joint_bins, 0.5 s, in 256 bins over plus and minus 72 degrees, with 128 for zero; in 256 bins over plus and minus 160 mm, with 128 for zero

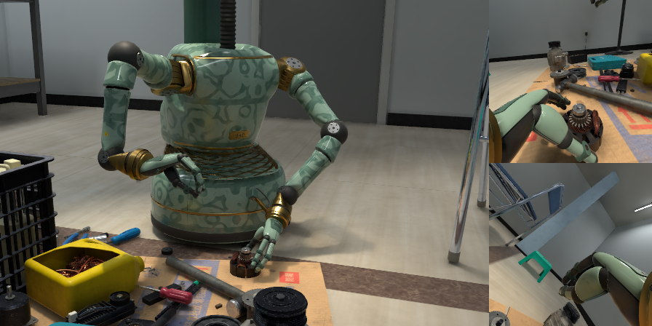R joints 117 38 -19 97 -80 83 14, 438 -259 262, 59 45 -67, 54 40 74, 4, tips 13 31 104, 18 48 105, 3 48 105. L joints 54 14 56 80 -39 32 -14, 327 -73 36, -11 -64 -76, -96 26 -8, 81, tips 13 10 103, 18 -89 104, 3 -89 105. Torso joints 13. Camera 1367 -653 568, -85 46 -24, 47 88 1

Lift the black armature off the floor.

128 128 128 128 128 128 128 13 128 128 128 128 128 128 128 128 128 123 123 130 117 123 125 132 255 128 126 128 128 130 128 128 130 128 128
